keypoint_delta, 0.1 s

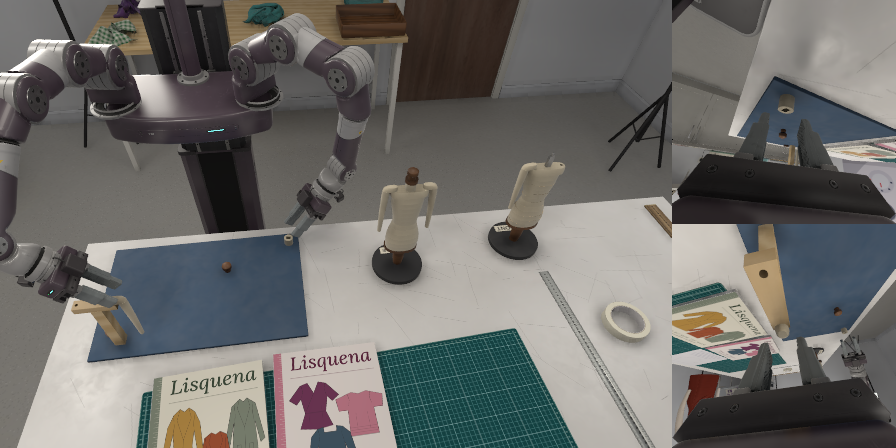R -464 767 514, 63 77 8, -13 0 99, 36. L -111 908 833, -60 74 -30, 45 0 -89, 41. Base. Camera 975, 1 73 68, 100 -1 0

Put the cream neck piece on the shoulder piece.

R510520503502498499502498499 L488521494500500499499499499 B500500500
